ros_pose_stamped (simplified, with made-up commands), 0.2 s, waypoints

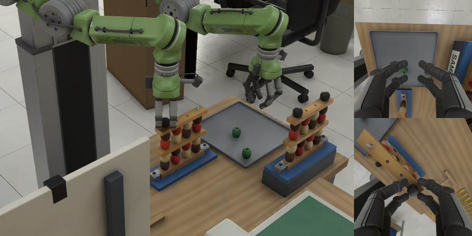R 472 -57 190, 0 0 -100, 76 -65 0, 18, tips 19 -17 147, 18 17 147, -18 17 147, -18 -17 146. L 509 292 131, 0 0 -100, 100 1 0, 22, tips 19 19 147, 18 -19 146, -18 -19 147, -18 19 146. Base. Camera 1361 -853 1019, -60 57 -57, 67 74 3
right_pose: {position: {x: 0.4716, y: -0.0569, z: 0.1897}, orientation: {x: 0.908, y: 0.418, z: 0.000, w: 0.002}}
right_gripper: {position: 0.0184}
right_thumb: {thumb_x: 0.0186, thumb_y: -0.0173, thumb_z: 0.1466}
right_index: {index_x: 0.0184, index_y: 0.0171, index_z: 0.1469}
right_middle: {middle_x: -0.0184, middle_y: 0.0169, middle_z: 0.1468}
right_ring: {ring_x: -0.0184, ring_y: -0.0172, ring_z: 0.1465}
left_pose: {position: {x: 0.5092, y: 0.2923, z: 0.1306}, orientation: {x: -0.705, y: -0.709, z: 0.000, w: 0.000}}
left_gripper: {position: 0.0216}
left_thumb: {thumb_x: 0.0185, thumb_y: 0.0189, thumb_z: 0.1466}
left_index: {index_x: 0.0184, index_y: -0.0187, index_z: 0.1462}
left_middle: {middle_x: -0.0184, middle_y: -0.0188, middle_z: 0.1465}
left_ring: {ring_x: -0.0184, ring_y: 0.0187, ring_z: 0.1464}
base: {forward: 0.0000, left: 0.0000, turn_left: 0.000}

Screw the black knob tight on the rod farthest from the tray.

right_pose: {position: {x: 0.4714, y: -0.0569, z: 0.1899}, orientation: {x: 0.909, y: 0.417, z: 0.000, w: 0.002}}
right_gripper: {position: 0.0082}
right_thumb: {thumb_x: 0.0186, thumb_y: -0.0123, thumb_z: 0.1466}
right_index: {index_x: 0.0184, index_y: 0.0111, index_z: 0.1469}
right_middle: {middle_x: -0.0184, middle_y: 0.0109, middle_z: 0.1468}
right_ring: {ring_x: -0.0184, ring_y: -0.0122, ring_z: 0.1465}
left_pose: {position: {x: 0.5090, y: 0.2923, z: 0.1307}, orientation: {x: -0.705, y: -0.709, z: 0.000, w: 0.000}}
left_gripper: {position: 0.0214}
left_thumb: {thumb_x: 0.0186, thumb_y: 0.0183, thumb_z: 0.1466}
left_index: {index_x: 0.0184, index_y: -0.0179, index_z: 0.1463}
left_middle: {middle_x: -0.0184, middle_y: -0.0189, middle_z: 0.1465}
left_ring: {ring_x: -0.0184, ring_y: 0.0180, ring_z: 0.1464}
